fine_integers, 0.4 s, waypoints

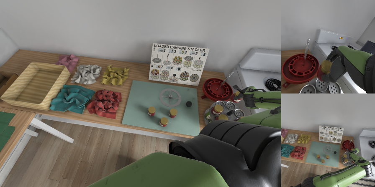R 234 -738 231, 25 -17 -95, 8 -98 20, 45, tips 15 16 124, 24 77 125, 6 75 125, -10 43 56. Base. Head -25 57. Camera 113 -30 883, 49 -23 -84, -42 -91 0
23411,-73752,23100,29250,1560,3620,4538,1490,1565,12422,2380,7657,12546,578,7549,12526,-1004,4281,5590,0,0,0,-4366,9964

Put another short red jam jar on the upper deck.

21604,-74164,22663,28867,536,3600,3073,1620,3384,12115,2278,6742,12424,580,6637,12314,-1002,4284,5582,13,0,-3,-4361,9957
